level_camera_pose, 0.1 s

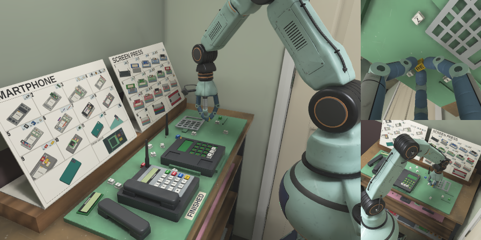R 118 443 1019, 9 99 -11, 22 9 97, 12, tips 0 -15 147, 12 7 147, -12 8 147. Base. Camera 526, 1 41 91, 100 -2 0
R530611505509599489522509597012t500500500i500500500m500500500 B500500500

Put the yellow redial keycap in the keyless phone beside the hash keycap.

R530610495511598485549508587000t500503499i499498500m501498498
